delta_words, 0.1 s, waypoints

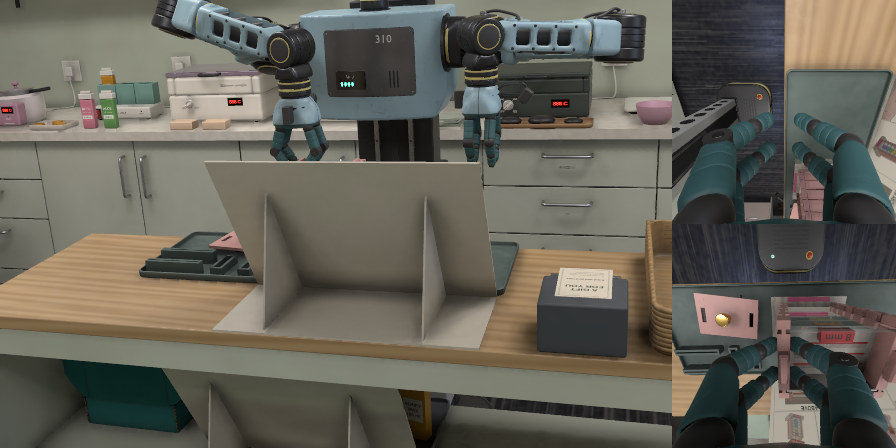R -92 379 1575, 0 100 -1, 95 0 -32, 7, tips 19 -12 130, 19 11 131, -19 11 131, -19 -12 130. L 245 379 1561, 0 100 0, -31 0 -95, 19, tips 19 18 131, 19 -18 131, -19 -17 131, -19 17 131. Base. Camera 555, -2 30 95, 100 7 0

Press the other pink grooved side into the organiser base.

R up 2 tipaway 1 open 20t500491501i500510500m500510500r500490501 L right 0 tipaway 0 open 1t500500500i500499500m500500500r500499500 B500500500
